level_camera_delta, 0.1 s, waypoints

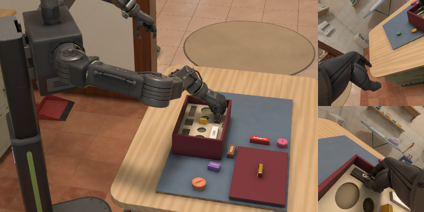R 205 1099 1649, 17 98 13, 96 -14 -25, 6, tips 13 27 104, 13 53 105, 6 38 52, -9 36 47, -18 35 43. L -68 969 2039, 0 100 0, -99 0 -12, 32, tips 13 -8 104, 12 -70 106, 5 -37 62, -9 -34 55, -18 -33 50. Base. Camera 1180, -1 54 84, 100 2 0

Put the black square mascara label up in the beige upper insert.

R500502498503500500494t500501500i500499500m500499501r500499500l501499501 L500500501501501499499t500501500i500500500m500500500r500500499l500500500 B500500500
